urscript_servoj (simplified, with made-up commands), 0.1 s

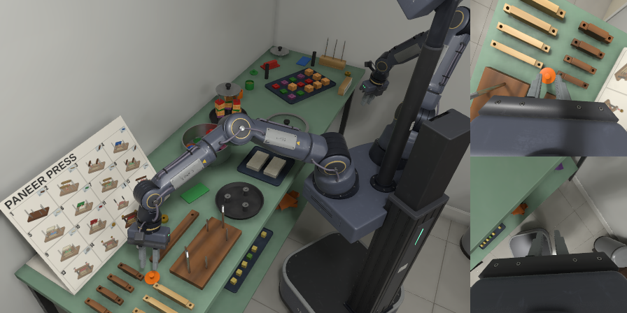R joints 42 8 30 130 -43 33 27, 354 -301 97, 20 -3 -98, -13 -99 0, 22. L joints 60 50 -54 48 25 60 47, 90 841 73, -27 24 -93, 67 75 0, 26. Torso joints 525. Base. Camera -591 977 1067, 64 -40 -66, -52 -85 1
right: servoj([0.7285, 0.1441, 0.5186, 2.2667, -0.7509, 0.5786, 0.4701])
right: rq_move(203)
left: servoj([1.0534, 0.8759, -0.9351, 0.8399, 0.4404, 1.0462, 0.8160])
left: rq_move(194)
set_torso([0.525])
set_base([0.000, 0.000, 0.0000])

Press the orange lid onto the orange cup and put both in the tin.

right: servoj([0.7277, 0.1440, 0.5184, 2.2671, -0.7524, 0.5788, 0.4719])
left: servoj([1.0634, 0.8799, -0.9324, 0.8329, 0.4448, 1.0414, 0.8169])
set_base([0.000, 0.000, -0.0003])
